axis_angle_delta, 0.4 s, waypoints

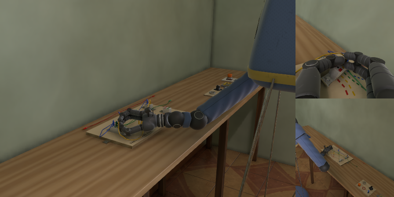R 755 7 66, 87 49 -8, 48 -79 39, 0, tips 0 -11 160, 15 7 160, -15 8 161. Base. Camera -66 1033 604, 52 -80 -31, -84 -54 0

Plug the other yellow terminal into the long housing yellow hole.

position: -1.3 -0.8 0.1; rotation: 0.78 0.61 -0.13 5.5; gripper: 1.6; thumb: 0.0 -0.8 -0.1; index: 0.0 1.3 0.0; middle: 0.0 1.0 -0.2
